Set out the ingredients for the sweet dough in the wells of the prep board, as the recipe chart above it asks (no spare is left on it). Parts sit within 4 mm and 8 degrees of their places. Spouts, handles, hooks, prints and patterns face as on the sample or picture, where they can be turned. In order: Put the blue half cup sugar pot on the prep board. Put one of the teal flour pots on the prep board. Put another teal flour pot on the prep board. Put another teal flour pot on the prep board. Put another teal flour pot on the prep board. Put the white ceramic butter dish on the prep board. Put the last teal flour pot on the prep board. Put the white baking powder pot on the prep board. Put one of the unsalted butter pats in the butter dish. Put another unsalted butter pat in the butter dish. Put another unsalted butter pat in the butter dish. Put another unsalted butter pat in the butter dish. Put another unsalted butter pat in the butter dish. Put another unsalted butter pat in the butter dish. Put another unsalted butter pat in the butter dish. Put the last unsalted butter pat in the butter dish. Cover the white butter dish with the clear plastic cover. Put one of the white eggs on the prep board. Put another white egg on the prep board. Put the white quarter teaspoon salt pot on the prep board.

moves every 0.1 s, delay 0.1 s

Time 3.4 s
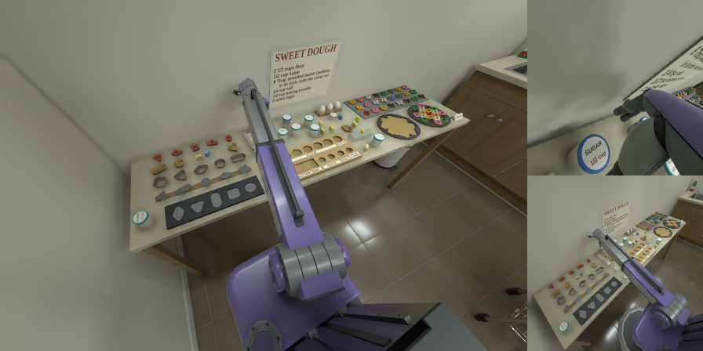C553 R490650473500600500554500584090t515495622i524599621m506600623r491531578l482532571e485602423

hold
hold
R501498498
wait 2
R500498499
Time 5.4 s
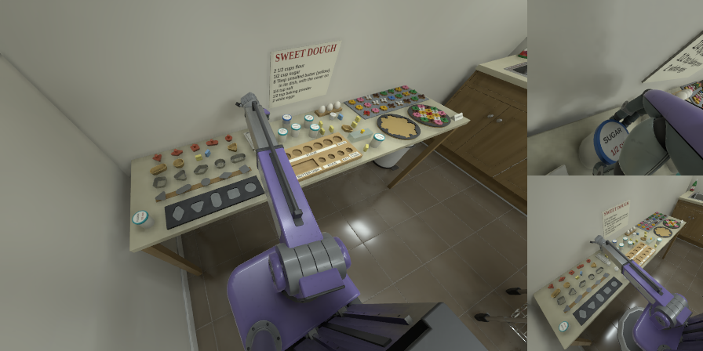C553 R491666472500600500554500584054t515511622i524582623m506579623r491531578l482532570e486616423

Rr500499496
R501497499t500514498i499492499m500489498r500499496l502500496
R501490499t500513498r500499496l502499496
R503481499t500514498i500492499m500489498r500499496l501499496
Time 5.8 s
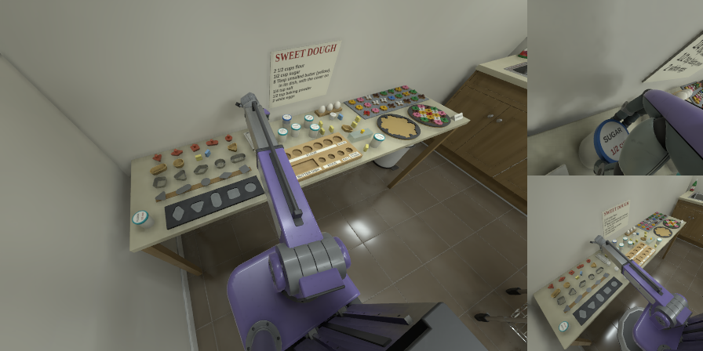C553 R491666472500600500554500584049t516514622i523579623m506578622r492530574l483531566e486616422

R509469498i500494500r500499496l501499496
R518462495t500513498i500496500m500491498r500499496
R532461492t500511498i500497500m500493499r500499496l501500497
R544468490t499508499i500498500m500494499r500499496
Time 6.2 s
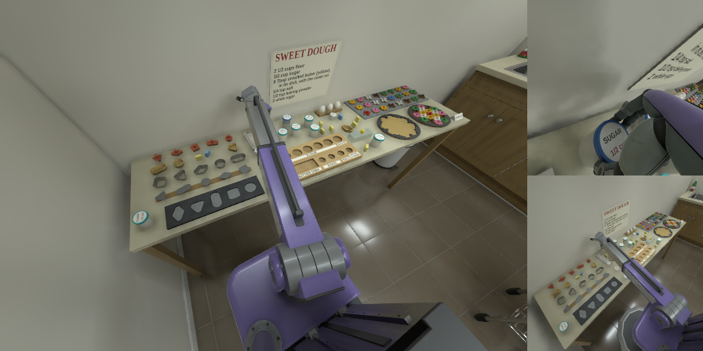C553 R494655471499600500554500584048t516514622i524578623m506576623r492529570l484530560e488607422

R552478488500501500500t499506499i500498500m500495499r500500496l500501499
R556487487t499505499i500499500
R558494486500501500500t499504499m500495499r500501498l500501502
R558497487500501500500r500501500l500501503
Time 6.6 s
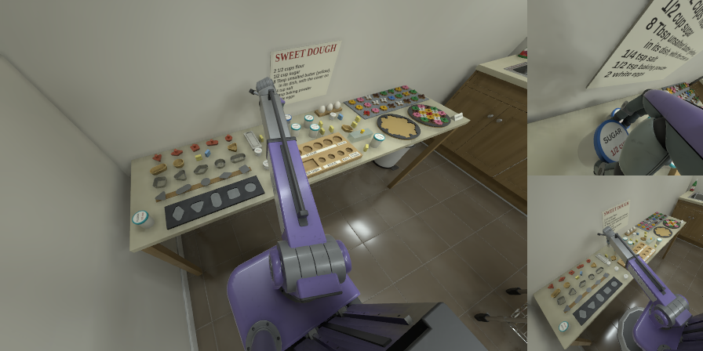C553 R513646468499600500555500584049t515514622i524579623m506577623r492528566l483530558e505599417

R558498487t499503499m500495499l500500504
R558499487500501499500t500504499r499501501
R558499486m500494499
R558499486500502500500t500505499i500498500r500500499l501500501
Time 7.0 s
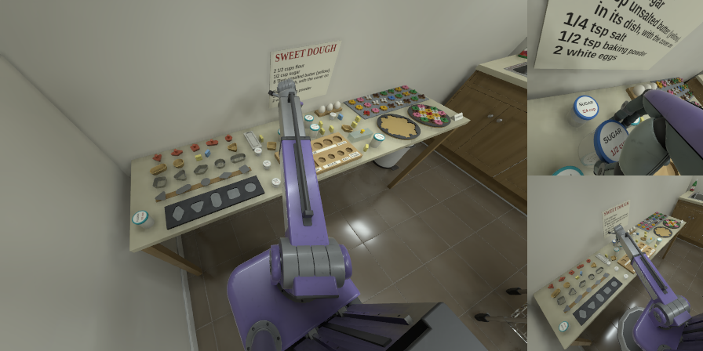C553 R535646463499600500555501583049t515514622i524579623m506577623r492529568l483531561e524599413

R558499486t499506499i500497500r500500498l501500500
R557499486r500500497
R557499486500501499500l501500499
R557499487
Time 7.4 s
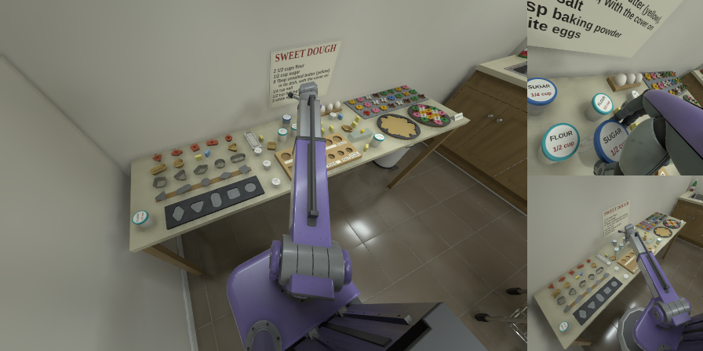C553 R558646458499600500557501582049t515514622i524579623m507577623r492530568l483530561e543599408

R557499487
R557499487500501500500
R558501486t500505499i499498500l501501501
R556504487500501499500
